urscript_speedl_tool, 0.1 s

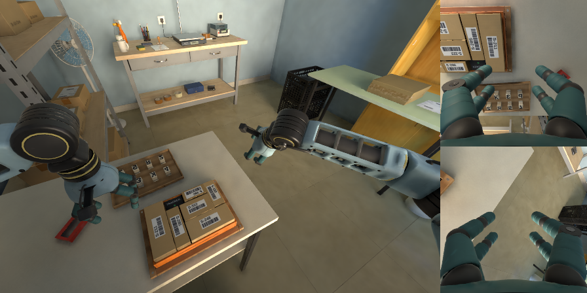R 121 405 427, -13 80 58, 40 -49 77, 53, tips 19 -35 131, 19 34 131, -19 34 131, -19 -35 131. L -247 375 198, 0 100 2, -90 1 -43, 64, tips 19 40 131, 19 -40 131, -19 -40 131, -19 40 131. Base. Camera 1385, 0 68 73, 100 0 0

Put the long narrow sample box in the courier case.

halt
